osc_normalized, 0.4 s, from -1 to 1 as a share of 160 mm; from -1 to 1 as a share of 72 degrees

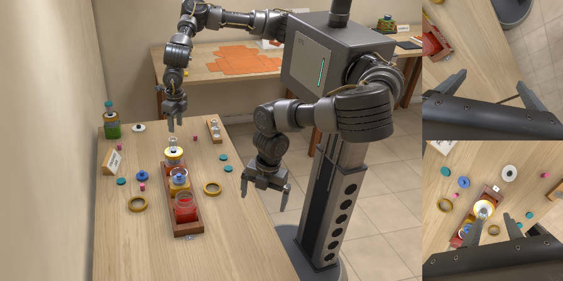R 567 -172 1087, 1 0 -100, -73 -68 -1, 47. L 430 312 1092, 0 0 -100, -68 73 0, 110. Base. Camera 838 982 1832, -28 -77 -57, -94 33 1

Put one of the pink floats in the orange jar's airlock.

[-0.286, -0.408, -0.219, 0.003, 0.002, 0.195, 0.14, 0.000, 0.000, 0.000, 0.000, 0.000, 0.000, -1.00, 0.000, 0.000, 0.000]
